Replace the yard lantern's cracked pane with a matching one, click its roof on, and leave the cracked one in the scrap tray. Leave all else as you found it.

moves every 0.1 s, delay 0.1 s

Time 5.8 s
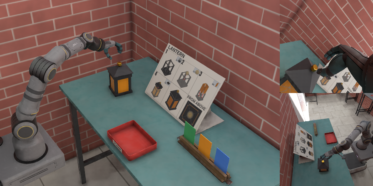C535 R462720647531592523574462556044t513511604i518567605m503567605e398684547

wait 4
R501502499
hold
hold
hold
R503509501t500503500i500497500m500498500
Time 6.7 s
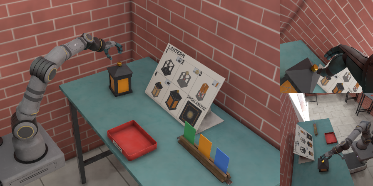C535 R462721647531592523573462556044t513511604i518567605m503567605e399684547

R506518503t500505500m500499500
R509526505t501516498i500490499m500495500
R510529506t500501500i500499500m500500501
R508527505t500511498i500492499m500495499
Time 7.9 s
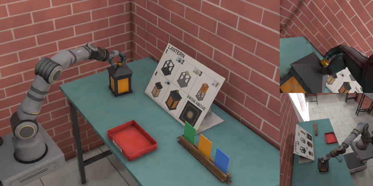C535 R466736649531592523573462556036t512515605i518564605m503564605e402687551

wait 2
Rt500506500i500496500m500495500
hold
R501501500t500506500i500496500
Rt500505499i500496500m500495500
Rt500505499
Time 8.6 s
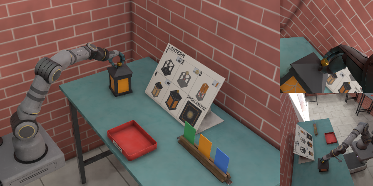C535 R466735649531592523573462556027t512520605i518559605m504559605e402687551

Rt500505500i500496500m500495500
Ri500501500m500501500
Rt500504500
Rt500506499
Rt500506500
hold
Rt500503499i500501500
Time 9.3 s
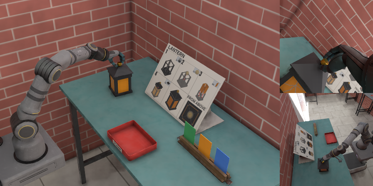C535 R466735649530592523574462556022t512524605i518559605m503559606e402687551

Rt501507498i500497500m500497499
Rt501512496i500494499m500495499
Rt502515495i500492498m500495498
hold
R501496500t501515495m500495498
R501487500
R501477500t501514496
R501473500e502499495
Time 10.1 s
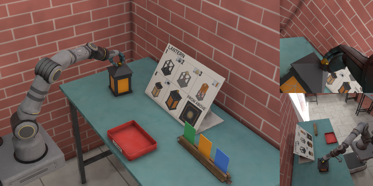C535 R466734649530593523574462556018t512526604i518557605m503558605e402687551

R500478500
R500487500
R500494500
hold
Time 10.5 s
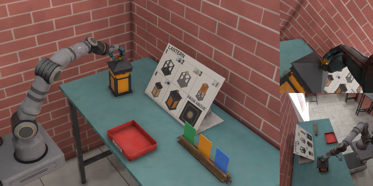C535 R466727649531592523573462556018t513527604i518557605m503558605e403687550

hold
hold
R505501488500504500500
R510500475500508500500
R517500457500514500500
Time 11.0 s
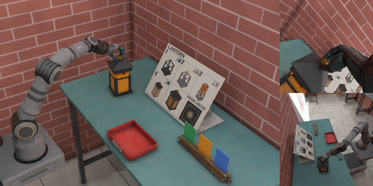C535 R467726648531592523574462555018t513527604i518557605m503558605e402687549

R522500446500518501500
R527502440500522501500
R529505439499523501500
R529513442498523501500
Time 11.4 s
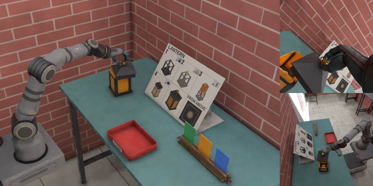C535 R473726632534592517583462541018t513527604i518557605m503558605e397683544

R527523448498522501500
R520539462498517501500
R512552477498511500500
R505561489e517509506
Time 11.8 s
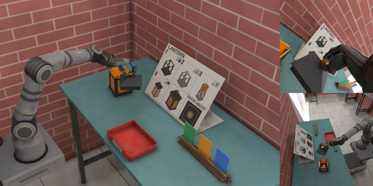C535 R483732615536593507591464520018t513527604i518557605m503558605e396682543

R501563496
R499556499
R499547500
R499535500
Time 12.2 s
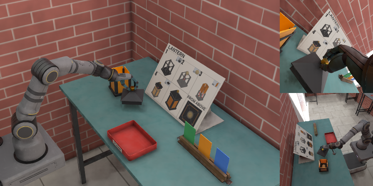C535 R484752612536593504592464516018t513527604i518557605m503558605e402685545

R499525500
R499515500
hold
hold
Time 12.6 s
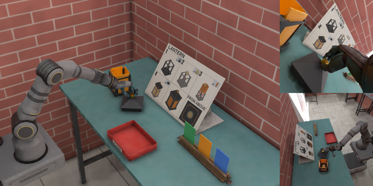C535 R484761612536593504592464516018t513527604i518557605m503558605e405688547

Ri499493498m501494498
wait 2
Rt500506498i500496499m500497499
Rt500501500i501500500m499500500
Rt500499500i500501500m500501500
Rt500498500i500502500m500501500
Rt500497500i500502500m500502500
Rt500497500i500502500m500503500
Rt500495500i500503500m500504500
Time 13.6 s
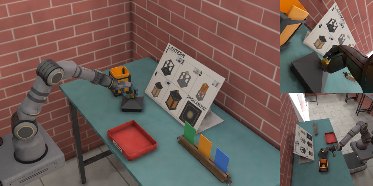C535 R483762612536593504592464516023t513525604i519560605m503561605e405688548

Rt500495500i500501500m500502500
Ri500499500m500499500
Rt500496500
R501494500501500500500i499499500
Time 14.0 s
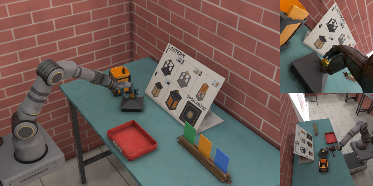C535 R483762612536593504592464516029t512520604i519561605m503563605e405688548

R501483500
R500470501502500500500
R498460504502499500500t500499500i500501500
R492454512501497502500m501500500
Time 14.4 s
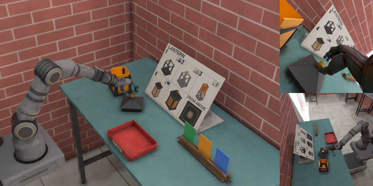C535 R484755612536593505592463516031t512518604i518561605m503562605e403686546

R483452523500495506500
R474456535498493510500
R466464544497491514500
R461477550496488517500
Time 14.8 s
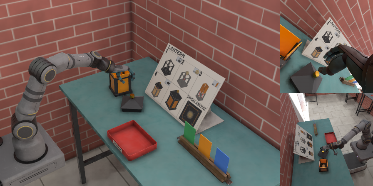C535 R478740620530595507593470521032t512517604i518562605m504562605e399684545

R458491553495487519500e520516519
R460502551494487518500e523521524
R464510546494488516500
R473517535495491512500
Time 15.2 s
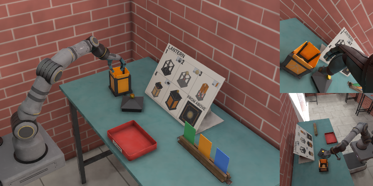C535 R464737637509600503593490535032t512517604i518562605m504562605e404688550

R483524522497494508500
R492528511
R497529504
R499523501
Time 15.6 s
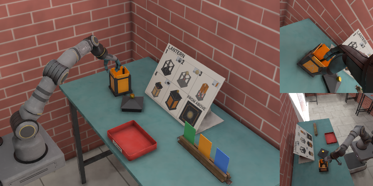C535 R458744644500600500591500542032t512517604i518562605m504562605e408694557

hold
hold
hold
hold
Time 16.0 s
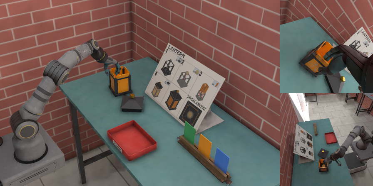C535 R457748644500600500591500542032t512517604i518562605m504562605e408694557

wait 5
R500502500t500505500i500496500m500495500
hold
Rm500495500
R501501500t500504500i500497500m500495500
Ri500497500m500495500
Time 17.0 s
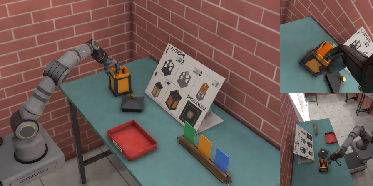C535 R457749645500600500591500542023t512522604i518558605m504557605e408694557

Rt500504500i500497500m500495500
Rt500504500i500497500m500495500
Rt500504500i500497500m500495500
Rt500504500i500497500m500495500
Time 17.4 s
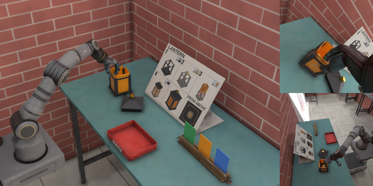C535 R457748645500600500591500542015t513526604i518555605m504551605e408694558

Rt500504500i500497500m500495499
Rt500504500i500496500m500495499
Rt500504500m500499500
Rt500504500i500496500
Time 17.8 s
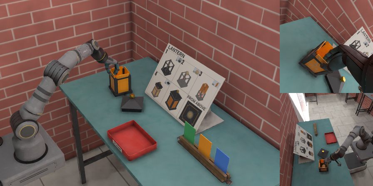C535 R458748645500600500591500542006t513530604i518551605m504546605e408694558

Rt500504500i500496500
Rt500504500i500496500
Rt500499500i500496500
Rt500502499i500499500m500498499
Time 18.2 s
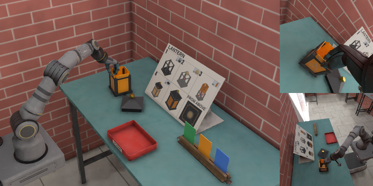C535 R457748645500600500591500542000t513534605i518547605m504547606e408694558

Rt501508497i500497498m500496498
Rt501513495i499494497m500495498
Rt501514495i499492497m500495498
R500495500
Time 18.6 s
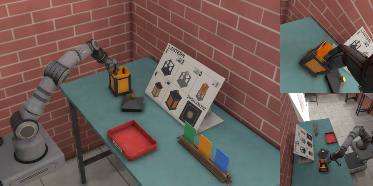C535 R457749645500600500591500542000t513535604i518546605m504546606e408694558

R500483500
R500468500
R500454499
R500446499
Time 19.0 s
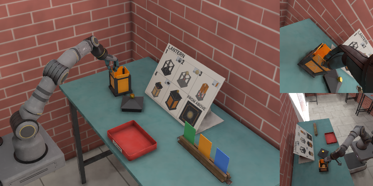C535 R457742645500600500591500542000t513535604i517546605m504546606e408694557

R500442499
R500447500
R500458500
R500472499
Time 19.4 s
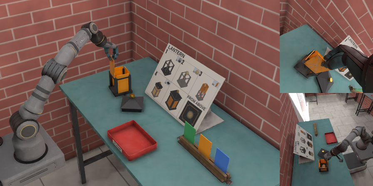C535 R457723645500600500591500542000t513535604i517546605m504546606e406694560

R500486499
hold
hold
hold
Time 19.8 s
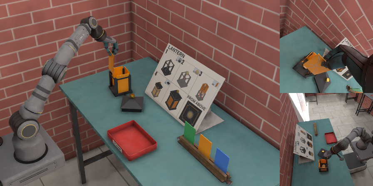C535 R457718645500600500591500542000t513535604i517546605m504546606e405695562

hold
R503501489501505497500
R506501477502510495500e495482475
R509501464503515492500e488475466
R511502457503518490500e482474465
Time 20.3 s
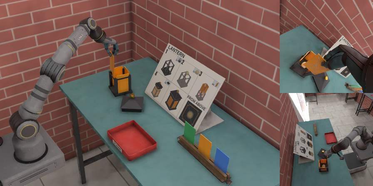C535 R459718640503600501593496536000t513535604i517546605m504546606e404692559

R512503453503520489500
R513504452502521488500
R513504452501521488500
R512504452500520488500
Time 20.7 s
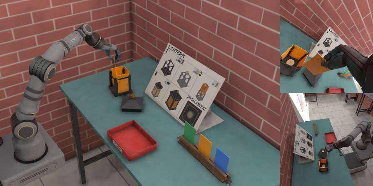C535 R463719626517599503598483514000t513535604i517546605m504546606e398684548

R512504451500520488500
R512506451499520488500
R513508450499521489500
R513510449498521489500
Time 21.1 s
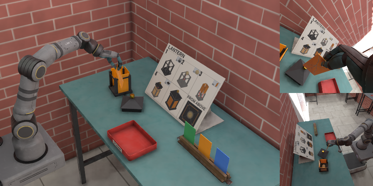C535 R468720610530595498595470492000t513535604i517546605m504546606e390680543

R514513447497521489500
R514516446496521489500
R514519444496521489500
R515522442495521489500
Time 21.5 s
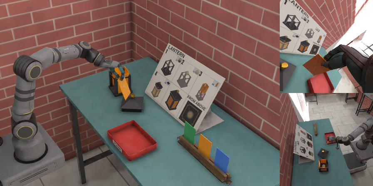C535 R473724592540591487586458471000t513536604i517546605m504546606e386679540

R515526440494520489500
R515529440494520490500
R514532440494519491500
R514533440494518492500
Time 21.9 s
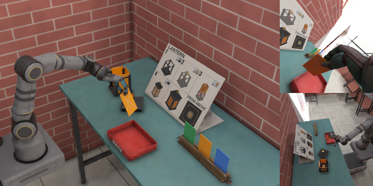C535 R478732572546584471571446455000t513536604i517546605m504546606e387679540

R515533440493518492500
R514533442493517493500
R512532452494515494500e529511499
R509532463496511495500t501511496i500491496m500494497
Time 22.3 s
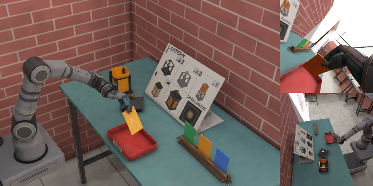C535 R483742552546577456556437447000t513536604i517546605m504546606e394681540

R506532477497507497500
R503532488
R501529495499502500500
R500525498
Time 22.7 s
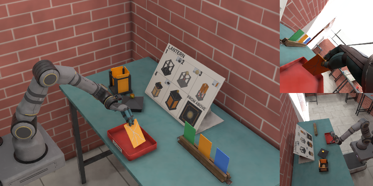C535 R485752544545574450549433444000t513535604i518545605m503545605e403685541

R500517500
hold
R501504500
hold
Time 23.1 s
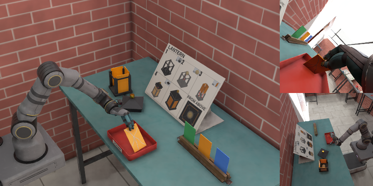C535 R485757544544574450549433444000t513535604i518545605m503545605e406687542

hold
hold
R496509505503500502500t500506498i499496499m500498499
R492516509505500504500t500501500i500500501m500499500
R490523512507500506500t500499500i500501500m500501500
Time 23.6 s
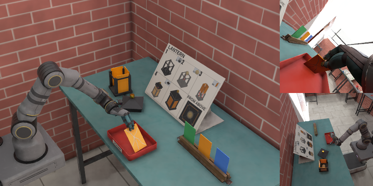C535 R485758544544575450549434444000t513535605i518545605m503545605e407687542

R490526511508500507500t500499500i500501500m500502500
R491527510509500508500t500499499i500502499m500503499
R492525509509500508500t500498499i500503499m500503499
R493519508509500508500t500494499i500507499m500506500
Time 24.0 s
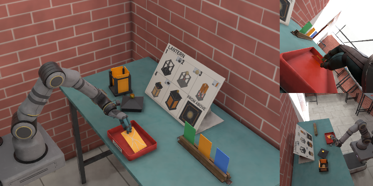C535 R481766548538582457554442439004t512531605i518547605m503548605e408688543

R493511508508500507500t500494499i500508500m500506500
R494497507507500505500i500505500
R496481506504500503500t500499500i500500501m500501500
R498462503503500502500m500499501
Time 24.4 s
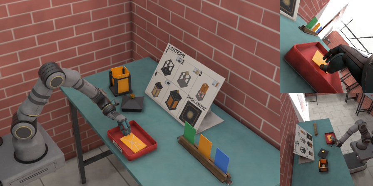C535 R479770551531588465558453434017t512525604i518555605m503554605e407688542

R499447502m500498500
R499437501501500501500
R499436501
R499446500500500501500
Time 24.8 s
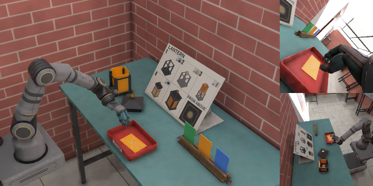C535 R478755552530590467559456433015t512525604i518553605m503553605e398682539

R499459500
R500476500
hold
hold
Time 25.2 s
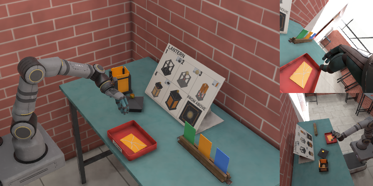C535 R478739552529590467559456433015t512525604i518553605m503553605e390679538

hold
hold
hold
B500494500
B501484500
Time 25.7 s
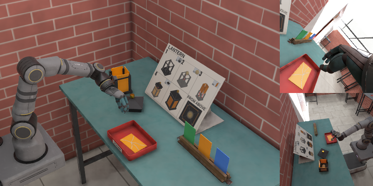C535 R478738552529590467559456433015t512525604i518553605m503553605e390679538

B503473500
B504463499
B505454499
B505446500
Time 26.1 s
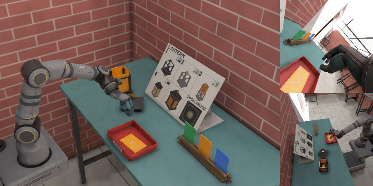C535 R485738544529590467559456433015t512525604i518553605m503553605e397679530

B506440500
B506436499
B507434499
B507434499
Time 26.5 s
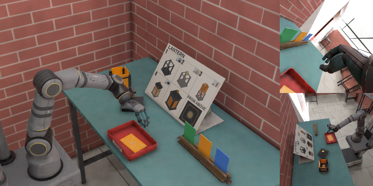C535 R502738525529590467559456432015t512525604i518553605m503553605e414679511

B506435499
B506439499
B505446500
B505454500
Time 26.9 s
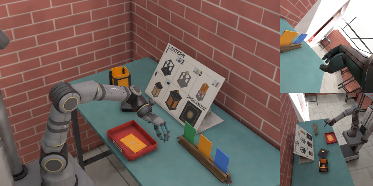C535 R521738504529590467559456432015t512525604i518553605m503553605e433679490

B504462500
B503472500
B501483500
hold
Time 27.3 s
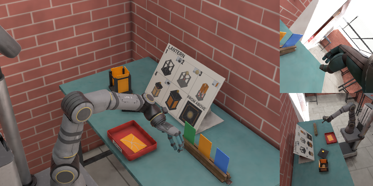C535 R533738491529590467559456432015t512525604i518553605m503553605e444679477

hold
hold
hold
R509499506501494501500t500498500i499502500m500502500
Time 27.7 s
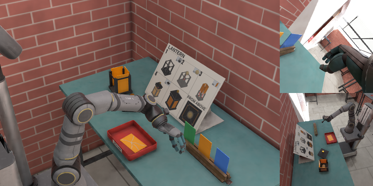C535 R533738490529590467559456432015t512525604i518553605m503553605e445679476

R518497513501488501500t500493500i499507500m500508500
R528495518502482502500
R533493522502479503500i500505500
R535493523503478503500
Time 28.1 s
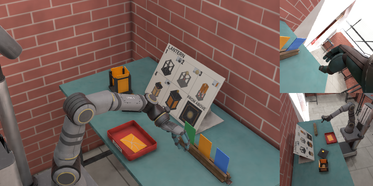C535 R538737493531591471566458438025t512520604i517558605m503559605e446679476

R536492524503477503500
R534493523502476503500
R532495522502476503500
R529496520502476503500
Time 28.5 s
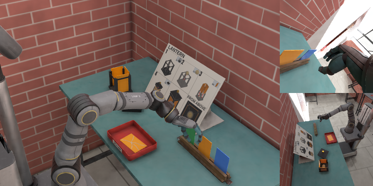C535 R549735502533593481581462456029t512519604i518560606m503560605e449680476

R526498519502476503500
R523498517502476503500
R520499516501476503500
R518501514501476504500
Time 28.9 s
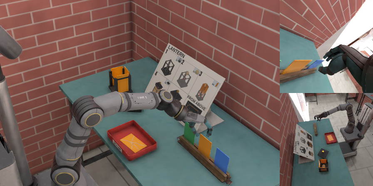C535 R558734508533594492592466479029t512519604i518560606m503561605e453682475

R516502513501476505500
R513503512501477506500
R510503511500477507500
R506504509499478509500
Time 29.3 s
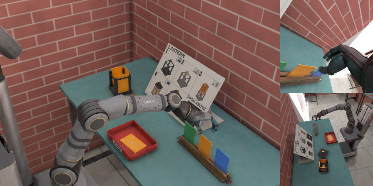C535 R563734513528596501596472504029t512519604i518560606m503561605e457683472

R503505508498478510500
R500506507498479511500e524516479
R498507506497480512500
R496507504496480512500
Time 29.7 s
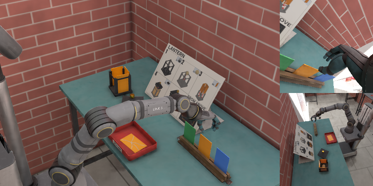C535 R564735517517599504594483528029t512519604i518560606m503561605e464687467

R495508504495481512500
R496507504495483511500
R497507504496487509500
R498505503497491506500
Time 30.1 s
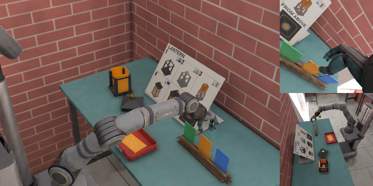C535 R562737518503600501587497548029t512519604i518560606m503561605e472694463

hold
hold
R500501500500500500500
hold
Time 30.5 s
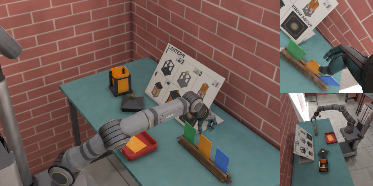C535 R562738519498600498583503555029t512519604i518560606m503561605e475696464

hold
R502511498
R504520497500499500500
R505526497
R504526497
R503524498501499500500
